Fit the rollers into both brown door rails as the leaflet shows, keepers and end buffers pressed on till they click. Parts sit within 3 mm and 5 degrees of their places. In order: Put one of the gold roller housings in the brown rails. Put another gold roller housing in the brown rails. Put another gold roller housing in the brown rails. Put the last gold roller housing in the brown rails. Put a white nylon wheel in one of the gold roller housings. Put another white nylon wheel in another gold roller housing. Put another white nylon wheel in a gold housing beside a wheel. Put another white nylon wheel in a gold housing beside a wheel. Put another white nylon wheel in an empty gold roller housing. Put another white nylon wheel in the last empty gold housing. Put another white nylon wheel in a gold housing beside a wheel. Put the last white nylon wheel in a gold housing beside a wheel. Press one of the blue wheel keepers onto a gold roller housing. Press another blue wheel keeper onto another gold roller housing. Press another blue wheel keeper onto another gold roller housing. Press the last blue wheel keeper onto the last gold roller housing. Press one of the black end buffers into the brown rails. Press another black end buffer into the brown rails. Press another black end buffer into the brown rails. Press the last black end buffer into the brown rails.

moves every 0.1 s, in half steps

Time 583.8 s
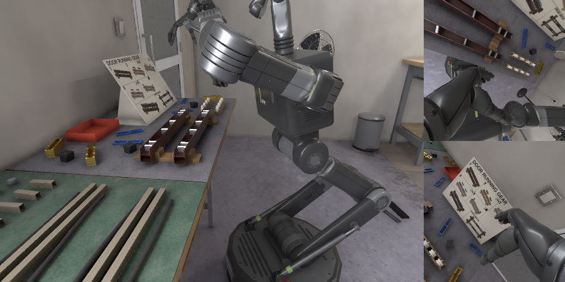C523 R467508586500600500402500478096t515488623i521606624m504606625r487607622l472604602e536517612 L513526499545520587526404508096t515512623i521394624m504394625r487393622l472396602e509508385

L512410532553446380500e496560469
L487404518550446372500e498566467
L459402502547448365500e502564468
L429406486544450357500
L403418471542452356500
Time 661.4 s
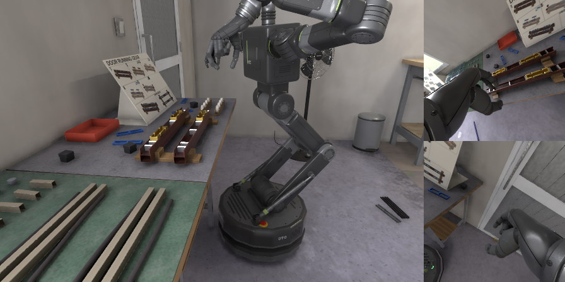C523 R502547678497597477400499507029t515516624i515577625m507544575r490540566l478539559e594539688 L511521454500600500600500508034t515477624i524429625m506429625r490460566l478461560e608495444

R527500538508502497500e412638482
R525500536508502497500e418602483
R522500531e437564487
R513498520e465532493
hold
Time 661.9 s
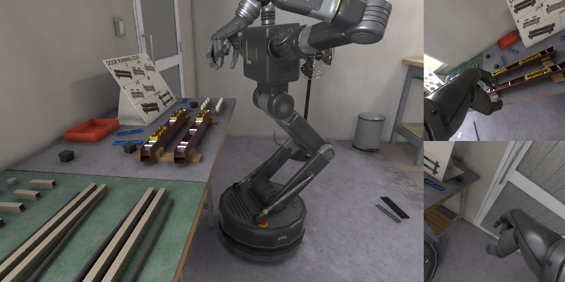C523 R508548685498598482400499508029t515516624i515577625m507544575r490540566l478539559e577562684 L511521454500600500600500508034t515477624i524429625m506429625r490460566l478461560e608495444

hold
hold
hold
hold
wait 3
R496498501
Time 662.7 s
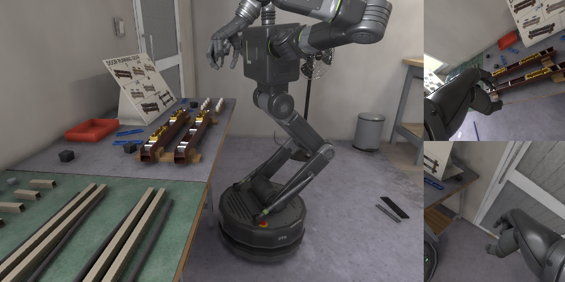C523 R508547686499598482400500508029t515516624i515577625m507544575r490540566l478539559e577561684 L511521454500600500600500508034t515477624i524429625m506429625r490460566l478461560e608495444

hold
hold
hold
R498500500502500500500 B499499500
B496495502
B491487506
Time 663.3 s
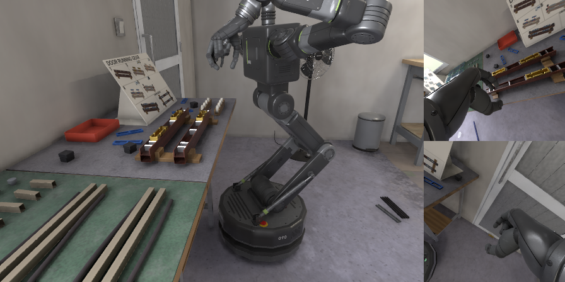C523 R508547686498599483400500508029t515516624i515577625m507544575r490540566l478539559e577561685 L511522454500600500600500508034t515477624i524429625m506429625r490460566l478461560e609495445

B486478510
B480469513
B475461516
B470455519
B467450521
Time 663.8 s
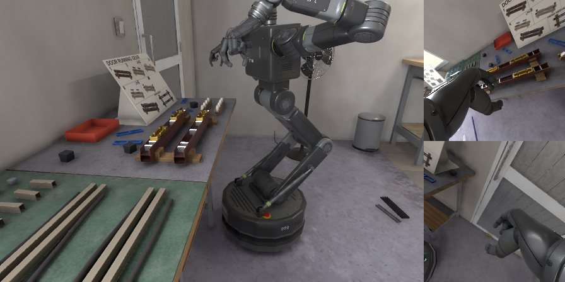C523 R508547703499599483400500503029t515516624i515577625m507544575r490540566l478539559e578561704 L524522472500600500599500513034t515477624i524429625m506429625r490460566l478461560e622495466

R498498500 B465446523
B464444524
B462441525
B461441525
B463442524
